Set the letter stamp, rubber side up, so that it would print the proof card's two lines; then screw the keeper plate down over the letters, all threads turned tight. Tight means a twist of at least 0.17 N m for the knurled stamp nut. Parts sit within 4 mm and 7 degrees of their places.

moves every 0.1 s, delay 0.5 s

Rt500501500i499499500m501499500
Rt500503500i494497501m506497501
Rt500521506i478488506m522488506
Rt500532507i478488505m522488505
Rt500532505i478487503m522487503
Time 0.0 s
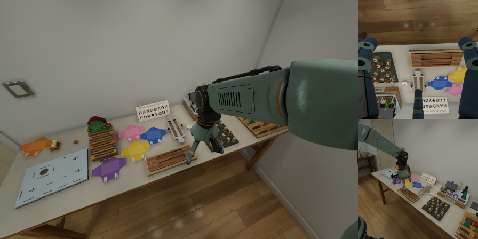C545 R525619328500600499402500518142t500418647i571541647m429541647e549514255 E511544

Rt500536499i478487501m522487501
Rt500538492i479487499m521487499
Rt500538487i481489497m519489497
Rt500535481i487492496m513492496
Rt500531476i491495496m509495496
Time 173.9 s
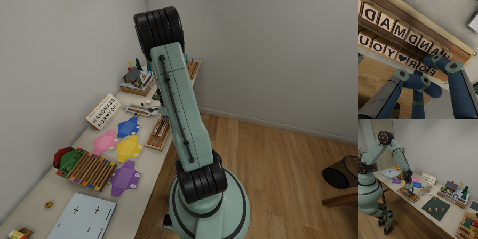C551 R483668385496600501528500596030t500529602i517511647m482510647e490530339 E427551

hold
R500495500
R500490500
R500486500
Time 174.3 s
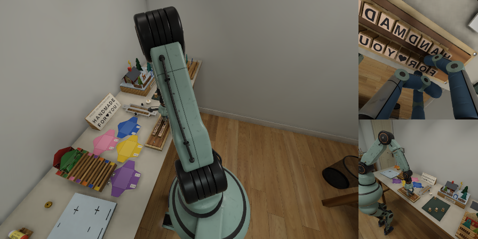C551 R483668385496600501528500596031t500529602i517510647m480511647e490530339 E427551

R500484500i501500500
R500489500
hold
hold
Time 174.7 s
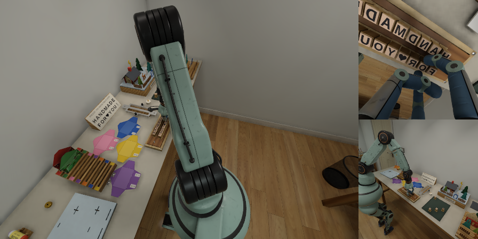C551 R483666385496600501528500596031t500529602i517510647m481511647e491529338 E427551

Rm500500499
Ri502502500m498502500
Ri503502500m496503501
Ri506504502m494504502
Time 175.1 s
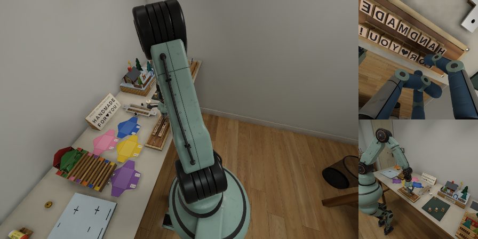C551 R483661385496600501528500596031t500529602i518510647m481511647e492527335 E427551

Ri506503502m494503502
Ri506503502m494503502
Ri506503501m494503501
Ri506504501m494504501
Ri506504501m494504501
Ri506504501m494504501
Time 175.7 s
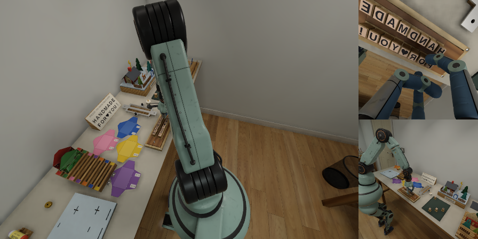C551 R483661385496600501528500596038t500529602i522513648m476514648e492527335 E427551

Ri506504501m494503501
Ri506503501m494503501
Ri506503501m494503501
Ri506503500m494504500
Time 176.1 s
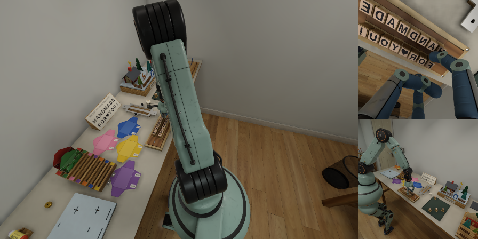C551 R483661385496600501528500596049t500529602i529516650m469518650e492527335 E427551

R500499500i506504500m494504500
R500495500i506504500m494504500
R500491500i506504500m493503500
R500487500i506504500m493503500
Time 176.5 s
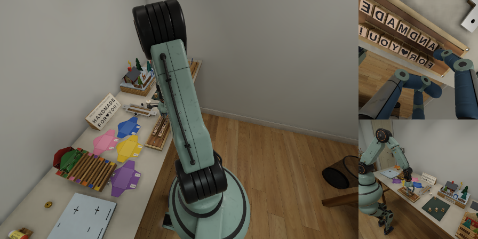C551 R483661385496600501528500596059t500529602i535521651m462522651e492527335 E427551

R500486500i507503500m493503500
R500491500i507503499m494504499
R500497500i507503499m494504499
Ri506504499m494504499
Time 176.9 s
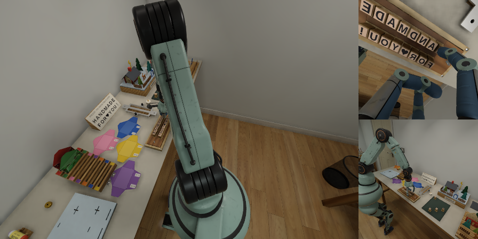C551 R483660385496600501528500596070t500529602i542525651m455526651e492526334 E427551

Ri506504499m494504499
Ri503502499m495503499
Rt500499499i506504498m494504498
Rt500499500i506504498m494504498
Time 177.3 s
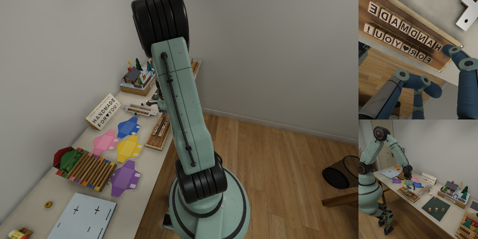C551 R483655385496600501528500596082t500529602i550529651m448530651e493524331 E427551

Rt500499500i506504498m494504498
Rt500498501i505503499m494503498
hold
Ri503501500m496502499
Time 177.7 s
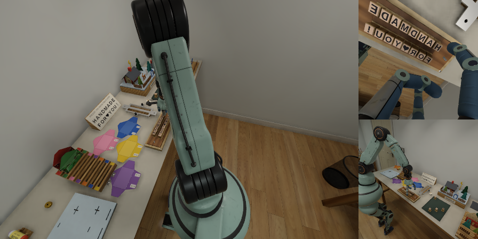C551 R483655385496600501528500596091t500529602i556532650m441534650e493524331 E427551

Rt500499499i503501499
Rt500500499
Rt500500499i502502500
Rt500500498i501501500
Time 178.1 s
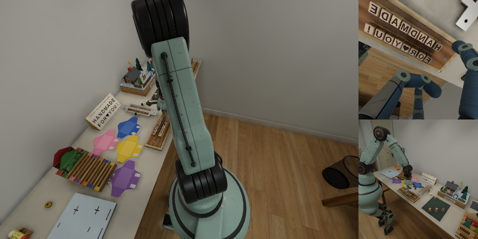C551 R483655385496600501528500596101t500527602i563537648m434538648e493524331 E427551

Rt500500498i501501500
Rt500500498i502501500
R499499500500498500500t500501498
R495494503500491500500
R490490507500483499500
R479490514501474499500t500500499
R468493522501467499500t500499500
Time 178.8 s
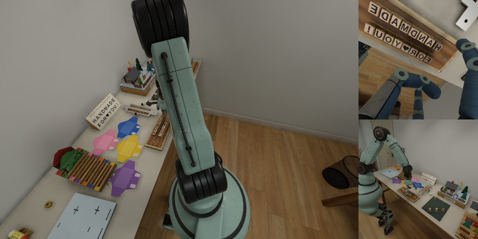C551 R483655385496600501528500596106t500526599i568539647m431540647e493524331 E427551

R459496528501462499500
R455498531501459499500t500499500
R453499532501458499500
R452501532501459499500t500500499
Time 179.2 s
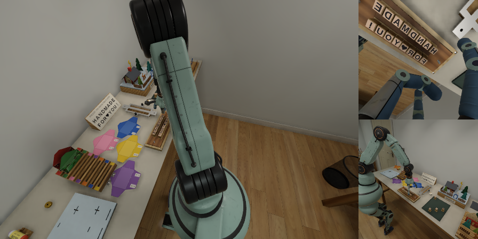C551 R478652388496600500505500600108t500527598i569540647m431540647e491524331 E427551

R454505531501459499500t500500499
R458510528501460499500t500500499
R469517521501465500500t500500499
R480523514501473500500
